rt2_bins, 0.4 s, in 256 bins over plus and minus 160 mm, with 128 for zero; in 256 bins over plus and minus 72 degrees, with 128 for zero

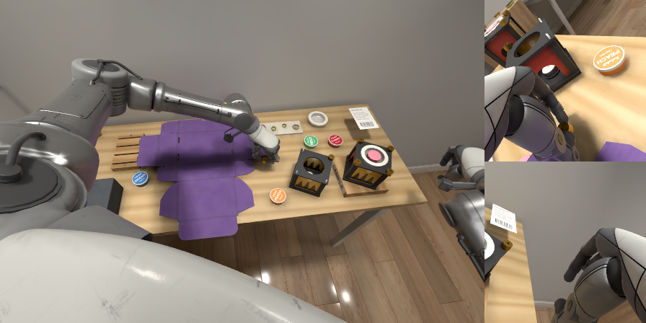R 625 -335 993, 30 -6 -95, 95 0 31, 14, tips 16 29 122, 18 72 124, 7 47 80, -11 43 71. L 570 140 837, 0 0 -100, -6 100 0, 4, tips 17 -36 122, 18 -65 123, 7 -48 69, -11 -45 61. Base. Head 24 56. Camera 121 28 1512, 51 23 -83, 40 -92 0

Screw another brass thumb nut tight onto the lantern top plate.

0 128 128 128 128 128 128 221 128 128 128 128 128 128 128 128 128 128 128 128 122 113 144 128 128 157 255 128 128 128 128 128 128 128 128 128 128 128 128 128 128 128 128 128
